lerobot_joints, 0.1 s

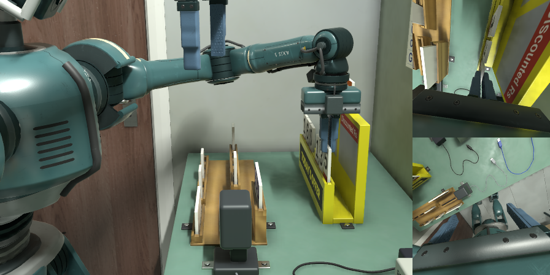R joints 145 12 -104 83 -37 97 -112, 352 -8 398, 0 0 -100, 0 -100 0, 110. L joints 88 57 -76 87 -91 103 -44, 501 346 161, 0 -1 -100, 96 27 0, 5. Torso joints 381. Base. Camera 560 -674 495, -29 91 -30, 96 29 -3
{"right_j1.pos": 145.2, "right_j2.pos": 12.4, "right_j3.pos": -103.5, "right_j4.pos": 83.2, "right_j5.pos": -37.0, "right_j6.pos": 97.5, "right_j7.pos": -112.2, "right_grip.pos": 100, "left_j1.pos": 88.5, "left_j2.pos": 56.5, "left_j3.pos": -75.6, "left_j4.pos": 86.7, "left_j5.pos": -91.0, "left_j6.pos": 102.7, "left_j7.pos": -44.4, "left_grip.pos": 5, "t1.pos": 380.5, "forward.pos": 0.0, "left.pos": 0.0, "turn_left.pos": 0.0}

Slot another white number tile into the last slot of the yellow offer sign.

{"right_j1.pos": 145.2, "right_j2.pos": 12.4, "right_j3.pos": -103.5, "right_j4.pos": 83.2, "right_j5.pos": -37.0, "right_j6.pos": 97.5, "right_j7.pos": -112.2, "right_grip.pos": 100, "left_j1.pos": 87.7, "left_j2.pos": 56.6, "left_j3.pos": -76.0, "left_j4.pos": 87.1, "left_j5.pos": -91.6, "left_j6.pos": 102.0, "left_j7.pos": -44.5, "left_grip.pos": 0, "t1.pos": 380.5, "forward.pos": 0.0, "left.pos": 0.0, "turn_left.pos": 0.0}
